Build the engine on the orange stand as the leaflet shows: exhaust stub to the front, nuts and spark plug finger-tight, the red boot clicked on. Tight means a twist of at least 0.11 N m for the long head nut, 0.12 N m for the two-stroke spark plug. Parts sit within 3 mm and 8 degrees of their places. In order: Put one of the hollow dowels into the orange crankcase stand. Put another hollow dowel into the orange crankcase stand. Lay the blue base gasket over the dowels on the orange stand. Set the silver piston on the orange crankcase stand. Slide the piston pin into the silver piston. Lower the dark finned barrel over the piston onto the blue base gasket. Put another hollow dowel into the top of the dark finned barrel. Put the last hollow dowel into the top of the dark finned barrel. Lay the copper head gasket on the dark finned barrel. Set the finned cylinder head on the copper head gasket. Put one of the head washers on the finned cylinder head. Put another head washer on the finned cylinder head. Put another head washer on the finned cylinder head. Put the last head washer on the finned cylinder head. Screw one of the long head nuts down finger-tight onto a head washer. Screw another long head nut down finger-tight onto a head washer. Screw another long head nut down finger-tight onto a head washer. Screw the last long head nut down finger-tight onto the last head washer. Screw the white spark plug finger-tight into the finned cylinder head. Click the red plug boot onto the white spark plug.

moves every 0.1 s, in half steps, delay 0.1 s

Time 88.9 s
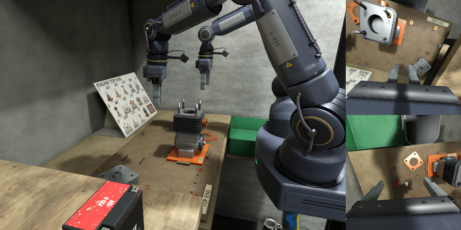C518 R538550508500600500470500405110e607459486 L484550432495600501486500401024e542468380

L404536476502510506504
L406542475500510506500
L409544476500508506500
L413548477502508506500
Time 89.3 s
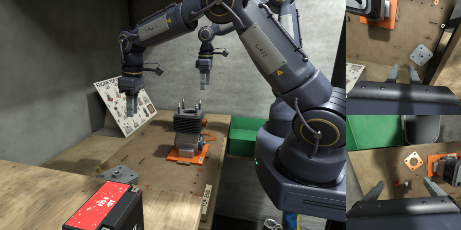C518 R538550508500600500470500405110e607459486 L463558427492600502479500402028e530476382

L413554477503508507500
L418560479501508508500
L425566481500508506500
L436572485502508506500
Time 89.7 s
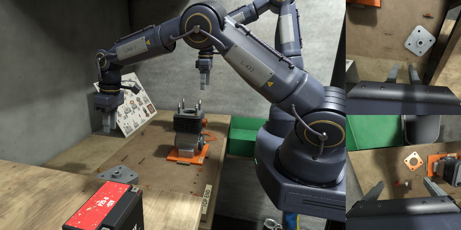C518 R538550508500600500470500405110e607459486 L442573422488599503473500404028e516493384

L447578487502506506500
L468574491
L486564497501502502500
L496546500
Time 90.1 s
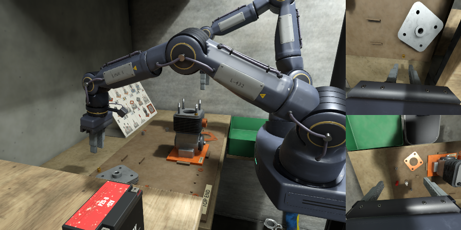C518 R538550508500600500470500405110e607459486 L434587420486599504470500405028e510504385

L500528500
L502510499
hold
hold
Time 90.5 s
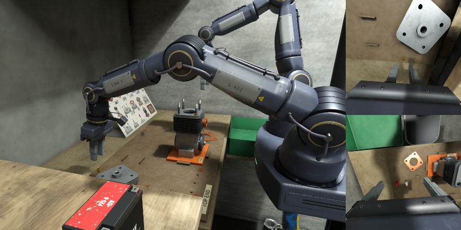C518 R538550508500600500470500405110e607459486 L433593420486599505470500405028e508508385

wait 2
L502508499
L502520499
L502534499
L502542499
L501540497
